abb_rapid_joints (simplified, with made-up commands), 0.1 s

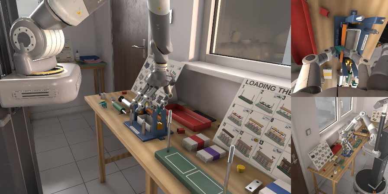R joints 23 50 52 117 -72 52 -146, 500 161 106, -2 0 -100, -95 -30 2, 22, tips 0 -24 175, 30 123 158, 0 21 178, -30 125 157. Torso joints 756. Base. Camera 236 -723 463, 21 92 -32, 98 -22 2
MoveAbsJ [22.9,50.4,51.9,116.9,-71.9,52.3,-145.8], v10, fine, tool0;
g_MoveTo 21.5;
Set_thumb [0.0,-24.3,175.4];
Set_index [30.3,123.3,157.7];
Set_middle [0.0,20.6,177.5];
Set_ring [-30.3,124.6,157.1];
Set_torso [755.8];
Set_base [0.0,0.0,0.0];

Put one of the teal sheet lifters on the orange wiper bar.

MoveAbsJ [22.9,50.5,51.9,116.6,-71.8,52.5,-146.2], v20, fine, tool0;
g_MoveTo 18.7;
Set_thumb [0.0,-23.3,175.4];
Set_index [30.3,124.3,157.7];
Set_middle [0.0,19.3,178.2];
Set_ring [-30.3,123.6,157.1];
